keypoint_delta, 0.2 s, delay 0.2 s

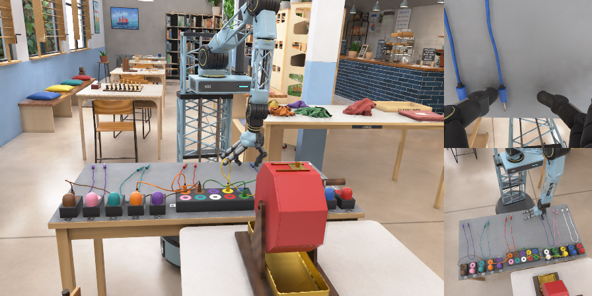R 153 588 1613, -8 98 16, -98 -5 -18, 63, tips 0 -45 172, 30 123 158, 0 42 173, -30 125 157. Base. Camera 614, 1 31 95, 100 -4 0

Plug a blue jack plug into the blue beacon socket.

R509516505480497496536504506t500512486i500502499m500484488r500500500 B500500500
